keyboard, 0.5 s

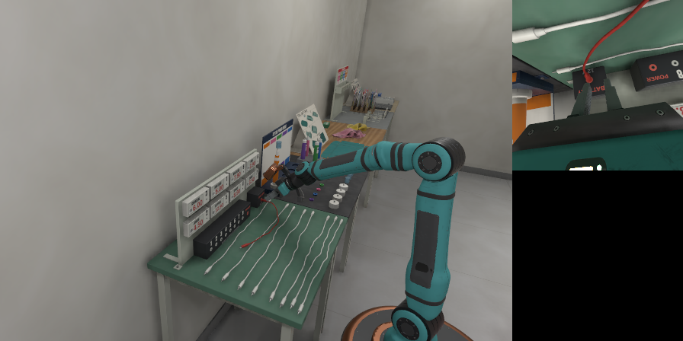R 94 729 1395, -68 68 26, -36 0 -93, 24. Base. Camera 795, 2 39 92, 100 -5 0

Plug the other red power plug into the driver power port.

> a31 r7 s99 q19
